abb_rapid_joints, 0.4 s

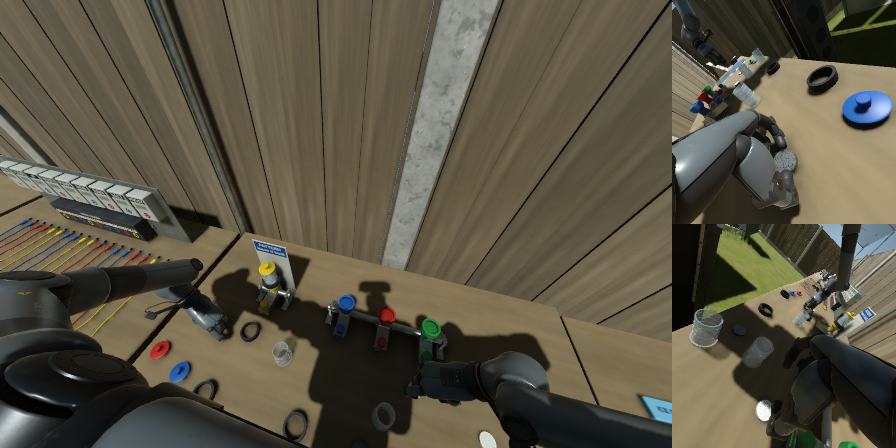R joints 49 82 -101 135 69 -19 -35, 298 -151 115, 1 2 -100, -5 100 2, 29, tips 17 14 111, 27 76 109, 6 44 74, -13 40 66. L joints 18 76 -64 70 134 -63 -133, 302 490 9, -1 -1 -100, 17 98 -1, 18, tips 17 -22 108, 26 -69 109, 6 -44 69, -13 -40 61. Torso joints 836. Base. Camera 129 24 776, 70 21 -68, 29 -96 0
T_ROB_R: MoveAbsJ [49.1,82.2,-101.1,135.4,69.3,-19.0,-34.8], vmax, fine, tool0;
T_ROB_R: g_MoveTo 29.3;
T_ROB_R: Set_thumb [17.2,14.2,111.0];
T_ROB_R: Set_index [26.7,76.0,108.8];
T_ROB_R: Set_middle [5.6,43.9,74.2];
T_ROB_R: Set_ring [-13.1,40.0,65.9];
T_ROB_L: MoveAbsJ [18.4,76.0,-63.7,69.8,134.4,-63.0,-132.6], vmax, fine, tool0;
T_ROB_L: g_MoveTo 18.2;
T_ROB_L: Set_thumb [17.1,-21.6,108.1];
T_ROB_L: Set_index [25.9,-68.8,109.3];
T_ROB_L: Set_middle [5.6,-43.9,68.5];
T_ROB_L: Set_ring [-13.2,-40.3,61.3];
Set_torso [835.9];
Set_base [0.0,0.0,0.0];

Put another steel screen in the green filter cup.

T_ROB_R: MoveAbsJ [52.9,81.4,-107.1,132.9,92.4,-25.0,-71.4], vmax, fine, tool0;
T_ROB_R: g_MoveTo 29.9;
T_ROB_R: Set_thumb [17.1,14.5,108.1];
T_ROB_R: Set_index [26.8,77.3,109.1];
T_ROB_R: Set_middle [5.6,43.8,75.4];
T_ROB_R: Set_ring [-13.1,40.2,66.8];
T_ROB_L: MoveAbsJ [19.4,80.2,-63.6,80.3,133.4,-58.8,-125.2], vmax, fine, tool0;
T_ROB_L: g_MoveTo 15.0;
T_ROB_L: Set_thumb [17.4,-23.4,107.5];
T_ROB_L: Set_index [26.0,-66.2,108.4];
T_ROB_L: Set_middle [5.6,-43.9,67.9];
T_ROB_L: Set_ring [-13.2,-41.2,60.4];
